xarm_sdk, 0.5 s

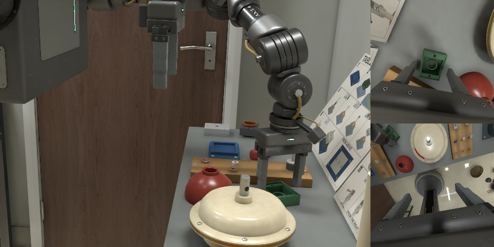R 363 -134 294, 0 0 -100, 0 -100 0, 110. L 590 41 38, 0 0 -100, -90 -44 0, 76. Base. Camera 475 -918 444, -9 95 -29, 99 11 4
right.set_servo_cartesian([362.9, -134.3, 294.0, -180.0, 0.0, 0.0])
right.set_gripper_position(850)
left.set_servo_cartesian([589.8, 40.8, 38.3, 179.8, 0.2, -63.7])
left.set_gripper_position(587)
base.move(0.0, 0.0, 0.0)

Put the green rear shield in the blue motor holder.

right.set_servo_cartesian([362.7, -134.1, 293.8, -180.0, 0.0, 0.0])
left.set_servo_cartesian([590.1, 41.2, 27.6, 180.0, 0.2, -63.8])
base.move(-0.2, 0.0, 0.0)
